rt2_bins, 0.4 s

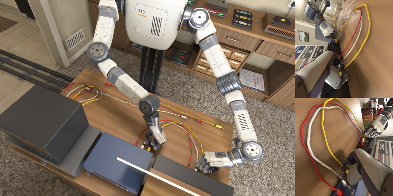R 613 188 821, 51 -24 -83, 8 97 -23, 0, tips 18 40 106, 19 51 107, 7 44 65, -10 42 58, -22 41 52. L 639 436 822, 52 -16 -84, 8 99 -14, 0, tips 17 -38 107, 19 -51 108, 7 -44 69, -10 -41 61, -22 -40 55. Camera 916 187 1572, -60 -10 -79, -30 95 10

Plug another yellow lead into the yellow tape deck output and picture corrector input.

0 128 128 128 128 128 128 238 127 121 130 127 136 131 127 128 132 128 128 132 128 127 132 128 128 128 128 128 128 255 127 129 129 127 126 129 128 128 128 128 127 127 128 128 128
